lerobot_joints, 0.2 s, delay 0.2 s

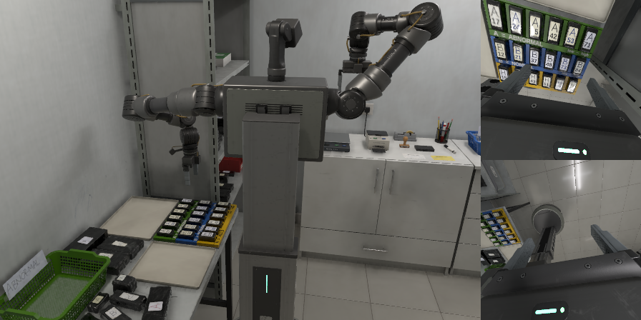R joints -16 137 55 132 -73 50 170, 338 -306 1389, 0 0 -100, 0 -100 0, 110. L joints 60 72 -92 132 -72 -27 53, 288 407 962, 0 0 -100, 100 -5 0, 110. Torso joints 905. Base. Camera -1336 -98 1729, 91 15 -37, 16 -99 -1
{"right_j1.pos": -16.5, "right_j2.pos": 136.6, "right_j3.pos": 55.0, "right_j4.pos": 131.9, "right_j5.pos": -73.2, "right_j6.pos": 50.4, "right_j7.pos": 169.7, "right_grip.pos": 100, "left_j1.pos": 60.1, "left_j2.pos": 72.2, "left_j3.pos": -91.7, "left_j4.pos": 132.1, "left_j5.pos": -72.5, "left_j6.pos": -26.6, "left_j7.pos": 53.0, "left_grip.pos": 100, "t1.pos": 904.5, "forward.pos": 0.0, "left.pos": 0.0, "turn_left.pos": 0.0}

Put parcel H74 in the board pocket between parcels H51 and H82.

{"right_j1.pos": -16.4, "right_j2.pos": 136.6, "right_j3.pos": 55.1, "right_j4.pos": 131.9, "right_j5.pos": -73.2, "right_j6.pos": 50.5, "right_j7.pos": 169.9, "right_grip.pos": 100, "left_j1.pos": 63.2, "left_j2.pos": 76.6, "left_j3.pos": -89.5, "left_j4.pos": 134.5, "left_j5.pos": -75.5, "left_j6.pos": -22.0, "left_j7.pos": 52.2, "left_grip.pos": 100, "t1.pos": 904.5, "forward.pos": 0.0, "left.pos": 0.0, "turn_left.pos": 0.0}
